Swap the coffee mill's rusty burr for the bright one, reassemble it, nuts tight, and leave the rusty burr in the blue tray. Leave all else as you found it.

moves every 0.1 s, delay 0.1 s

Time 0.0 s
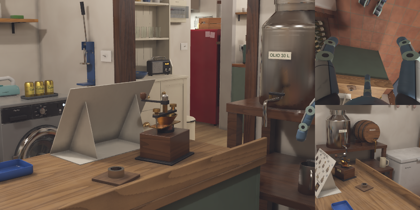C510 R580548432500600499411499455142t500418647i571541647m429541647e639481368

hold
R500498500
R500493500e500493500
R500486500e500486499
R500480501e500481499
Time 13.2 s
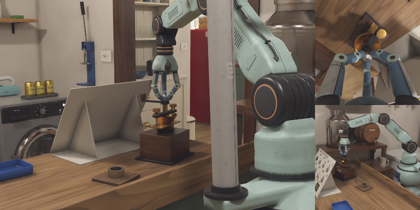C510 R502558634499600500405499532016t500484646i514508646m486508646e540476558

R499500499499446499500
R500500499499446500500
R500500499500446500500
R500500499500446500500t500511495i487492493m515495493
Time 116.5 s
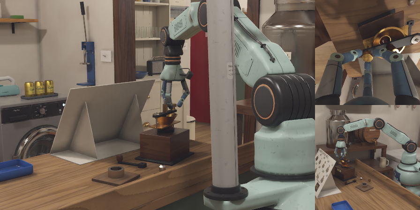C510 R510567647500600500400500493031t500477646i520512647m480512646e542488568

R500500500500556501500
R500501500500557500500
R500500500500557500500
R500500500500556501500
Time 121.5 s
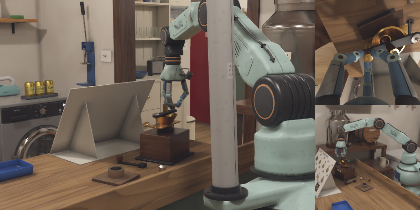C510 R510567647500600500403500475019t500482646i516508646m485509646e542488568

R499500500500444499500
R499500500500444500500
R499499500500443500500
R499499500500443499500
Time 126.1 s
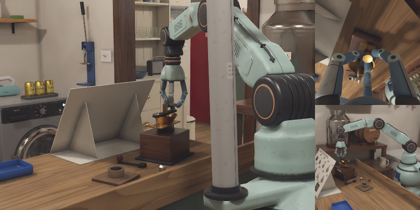C510 R510568647500600500577500436024t500480646i517510647m483510647e542488568

Rt500503498i494497497m505498498
Rt500506496i488493494m510494495
R500500500t500510494i483490491m515491491
R500499500500496500500t500511495m515491491
R499499500500476500500m515492492
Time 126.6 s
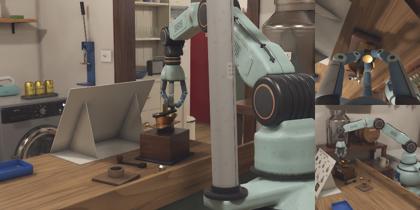C510 R510568647500600500577500436020t500482646i515508647m484509646e542488568

R499499500500455500500
R500499500500445500500
R500499500500444500500
R500499500500444500500
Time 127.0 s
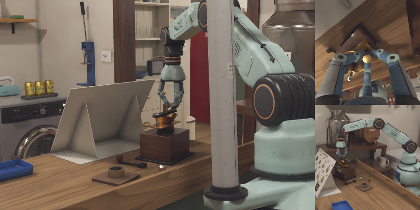C510 R510568647500600500599500487019t500483646i515509647m484509646e542488568

R500499500500444500500
R500499500500444500500
R500499500500444499500
R500499500500443499500
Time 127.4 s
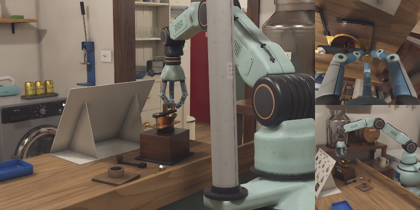C510 R510568647499600500575500566019t500482646i515509647m484508646e542487568

R500499500499443499500
R500499500499443499500
R500499500500443500500
R500499500500443500500
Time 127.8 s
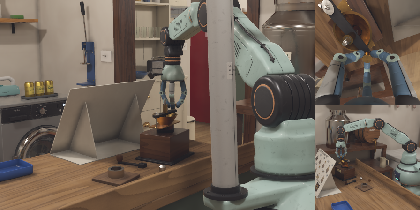C510 R510568647500600500500500600019t500482646i515508647m484508646e542488568

R500499501500444499500m516494492
R500499501500443499500
R500499501500443500500
R500499501500443500500
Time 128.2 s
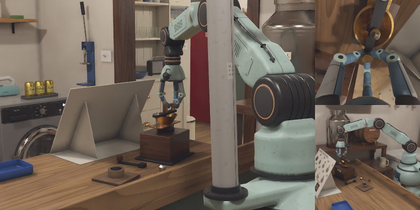C510 R510567647500600500424500565019t500482646i515508647m484508646e542488568

R500499501500443499500
R500499501500443499500
R500499501500444500500
R500499501500444500500
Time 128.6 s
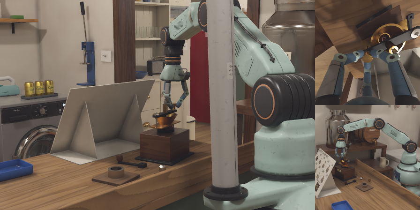C510 R510567647500600500401500485019t500482646i515508647m484508646e542488568

R499499501500443499500
R499499501500442499500
R499499501500444500500
R499499500500444500500
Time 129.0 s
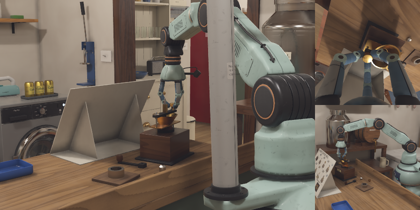C510 R510567647500600500446500416019t500482646i515508647m485509646e542488568

R499499500500447500500
R499499500500467500500
R499499500501488500500
hold
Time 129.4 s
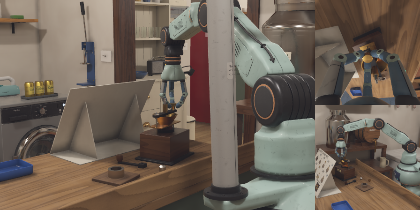C510 R510567647500600500514500401019t500483646i515508647m484509646e542488568

hold
R499499500500502500500t500508496i488494494m512494494
R499499500500508501500t500503499i496498498m504498498
R499500500500527501500t500499500i501500500m499500500
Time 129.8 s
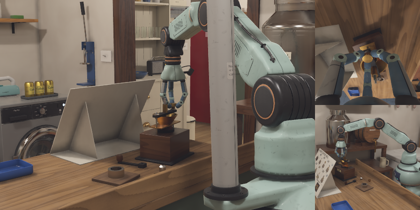C510 R510567647500600500515500401019t500483646i516508647m484509646e542488568

R500500500500546500500t500497500i502502500m497501500
R500500500500554500500t500495500i503503500m495502500
R500500500500556501500
R500500500500556501500t500498500i503502500m498501500
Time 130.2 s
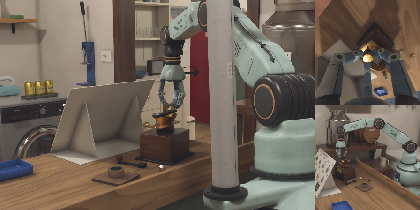C510 R510567647500600500458500409026t500479646i519510647m482511646e542488568

R500500500500557500500t500499500i501501500m499500500
R500501500500557500500
R500501500500556501500t500499500
R500500500500556501500
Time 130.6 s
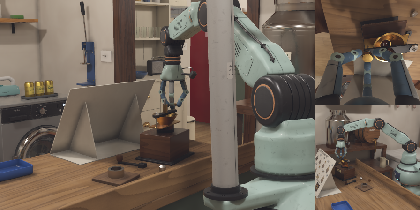C510 R510567647500600500404500472031t500477646i521512647m480512646e542488568

R500499500500556500500
R500500500500557500500
R500500500500556501500
R500500500500556501500
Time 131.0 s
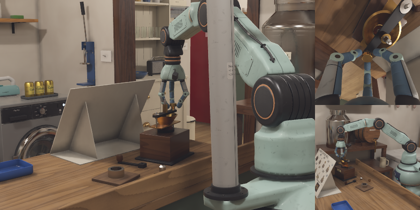C510 R510567647500600500416500554032t500476646i521512647m480512647e542488568

R500500500500556500500
R500500500500557500500
R500500500501556501500
R500500500501556501500
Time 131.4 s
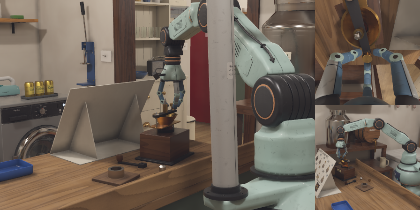C510 R510567647500600500485500599032t500476646i521512647m480512647e542488568

R500500500500556500500
R500500500500557500500
R500500500500556501500
R500500500500556501500
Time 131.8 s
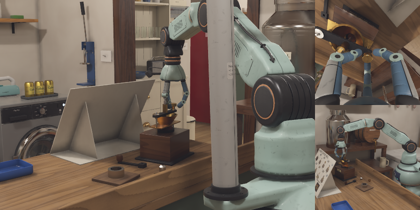C510 R510567647500600500564500576032t500476646i521512647m480512647e542488568

R500500500500556500500
R500500500501556500500
R500500500501556500500
R500500500500556501500
